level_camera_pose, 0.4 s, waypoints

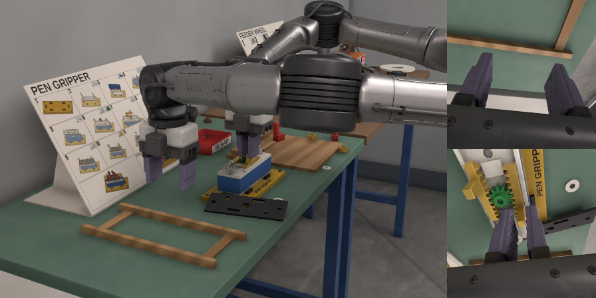R 54 416 1216, 0 100 0, 88 0 -48, 14. L -98 382 965, 0 100 0, 86 0 -50, 62. Base. Camera 518, 0 32 95, 100 0 0
R514604554500600500588500452014 L476595491500600500586500450062 B500500500

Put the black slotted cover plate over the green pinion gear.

R519597565500600500588500452014 L486602502503600509559505419062
